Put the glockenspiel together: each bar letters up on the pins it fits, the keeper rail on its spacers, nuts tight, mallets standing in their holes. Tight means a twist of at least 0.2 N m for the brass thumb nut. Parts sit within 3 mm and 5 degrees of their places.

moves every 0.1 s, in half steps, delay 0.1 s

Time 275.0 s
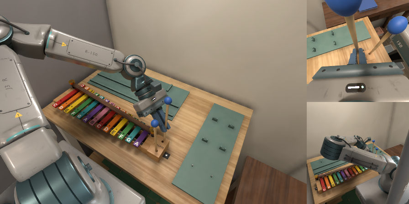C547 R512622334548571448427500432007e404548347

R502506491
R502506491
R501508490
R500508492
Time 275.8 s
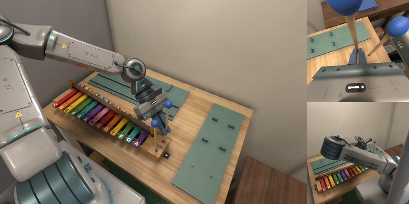C547 R512624333548571448427500432007e405548348

hold
hold
R500492500
R500486500
R500486500
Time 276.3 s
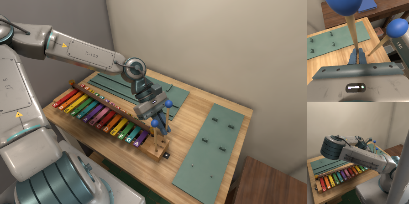C547 R512623332548571448427500432007e404548348

hold
hold
hold
R499500501
R496502504
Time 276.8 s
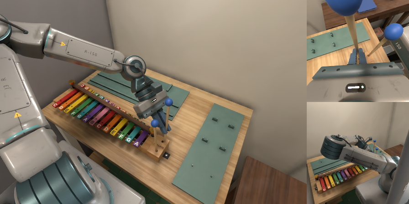C547 R512621332548571448427500432007e404547347

R495504506
R492506506
R493506505
R497508503
